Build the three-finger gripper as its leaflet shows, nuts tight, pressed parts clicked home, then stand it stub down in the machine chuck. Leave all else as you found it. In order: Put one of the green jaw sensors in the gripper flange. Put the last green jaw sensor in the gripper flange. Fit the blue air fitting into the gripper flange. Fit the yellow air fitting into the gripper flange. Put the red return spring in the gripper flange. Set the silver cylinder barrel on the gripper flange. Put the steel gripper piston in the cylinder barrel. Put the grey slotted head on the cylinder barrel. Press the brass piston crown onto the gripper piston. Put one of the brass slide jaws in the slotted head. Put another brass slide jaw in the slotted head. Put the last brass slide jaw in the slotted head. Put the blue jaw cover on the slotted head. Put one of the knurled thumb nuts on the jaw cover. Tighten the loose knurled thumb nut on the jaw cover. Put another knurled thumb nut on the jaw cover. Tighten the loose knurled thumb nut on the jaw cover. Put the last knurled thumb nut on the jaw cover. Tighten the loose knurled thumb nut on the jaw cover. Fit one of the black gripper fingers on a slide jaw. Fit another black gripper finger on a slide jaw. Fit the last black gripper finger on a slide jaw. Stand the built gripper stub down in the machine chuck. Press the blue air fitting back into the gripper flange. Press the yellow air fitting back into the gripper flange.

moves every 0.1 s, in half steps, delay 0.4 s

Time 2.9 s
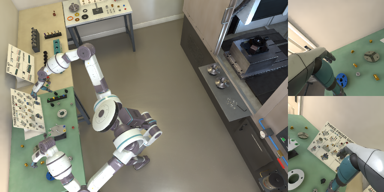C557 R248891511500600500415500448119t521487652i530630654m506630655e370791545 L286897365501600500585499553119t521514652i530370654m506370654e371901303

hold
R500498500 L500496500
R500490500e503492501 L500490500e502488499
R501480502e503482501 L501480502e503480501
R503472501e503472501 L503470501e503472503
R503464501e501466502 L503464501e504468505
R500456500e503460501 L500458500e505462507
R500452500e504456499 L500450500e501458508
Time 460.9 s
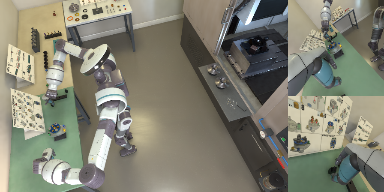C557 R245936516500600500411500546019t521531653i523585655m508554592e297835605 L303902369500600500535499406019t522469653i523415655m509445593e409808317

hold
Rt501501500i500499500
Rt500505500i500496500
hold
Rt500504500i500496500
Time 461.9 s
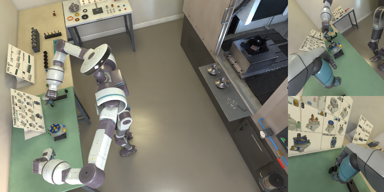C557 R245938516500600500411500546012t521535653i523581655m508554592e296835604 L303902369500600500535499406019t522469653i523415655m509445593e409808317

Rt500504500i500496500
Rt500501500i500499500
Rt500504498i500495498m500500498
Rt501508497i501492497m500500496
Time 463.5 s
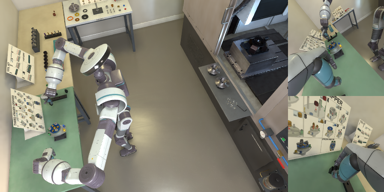C557 R246928514500600500410500543003t522541653i524574655m509554582e297832606 L303901369500600500535499406019t522469653i523415655m509445593e410808317

R527464433500464500500e486478482
R528464435499466498500e486482482
R527462433497466499500e485482480
R530470434499466498500e485484478
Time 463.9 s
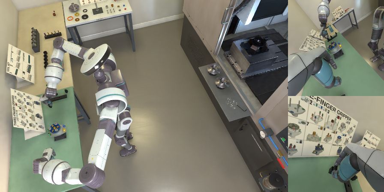C557 R251919501500600501402500522004t522541653i524574655m509555580e295828603 L304902369500600500535499406019t522469653i523415655m509445593e409808317

R527466433500464500500e486482476
R525462434498466501500e486478476
R530468434497466499500e483482474
R530468434497466499500e485482474
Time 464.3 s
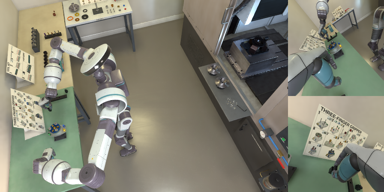C557 R257912487500600501400500496004t522541653i524574655m509555580e291823599 L304902369501600500535499406019t522469653i523415655m509445593e409808317

R527462433498464501500e486478471
R527462433500464500500e485476469
R530468434499466498500e484480465
R527466433497466499500e484478465
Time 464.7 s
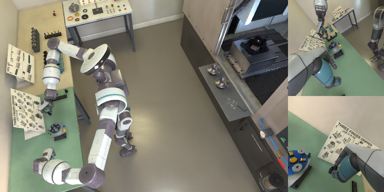C557 R263905473500600501404500471004t522541653i524574655m509555580e288820593 L304902369501600500535499406019t522469653i523415655m509445593e409808317

R527468433497466499500e485478463
R526476436499468498500e484484461
R521506451500478500500e486502465
R511540470498490501500e490524474
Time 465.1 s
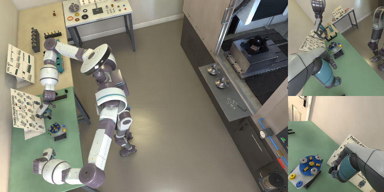C557 R269897459499600501415500447004t522541653i524574655m509555580e284815586 L304902369500600500535499406019t522469653i523415655m509445593e409808317

R504548488
R501534497
R501516502
R501508502
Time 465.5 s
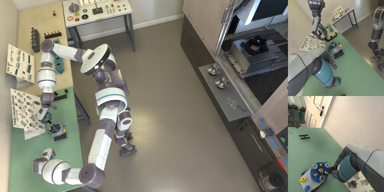C557 R274896447499600501427500432004t522541653i524574655m509555580e281812577 L304902369500600500535499406019t522469653i523415655m509445593e409808317

R500500500500500500500
hold
hold
R498502501497498497500
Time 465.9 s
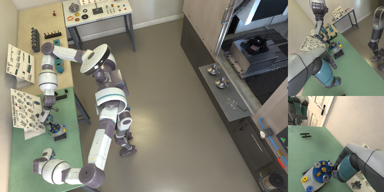C557 R274902446499600500427500432004t522541653i524574655m509555580e280817575 L303901369500600499535499406019t522469653i523415655m509445593e409808317

R499502503491496495500
R499502503490496496500
R499502503490498496500
R500504500
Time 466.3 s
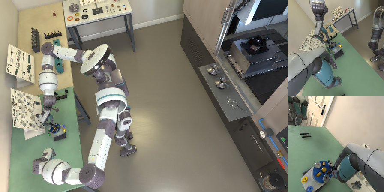C557 R274902446499600500427500431004t522541653i524574655m509555580e280817575 L303902369500600500535499406019t522469653i523415655m509445593e410808317

R500508500
R499510498
R500508500
R500506500
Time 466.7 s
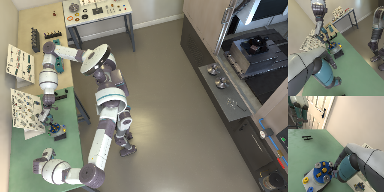C557 R274903446503600494429498430004t522541653i524574655m509555580e282819579 L303901369500600500535499406019t522469653i523415655m509445593e410808317

R500506500
R500508500t500507498m500501499
R500508500
R500508500
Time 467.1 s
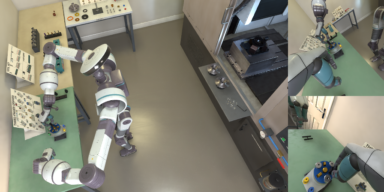C557 R274904446503600493429498430004t522541653i524574655m509555580e282820580 L303902369500600500535499406019t522469653i523415655m509445593e410808317

R502508499
R502506499
R500506500
hold
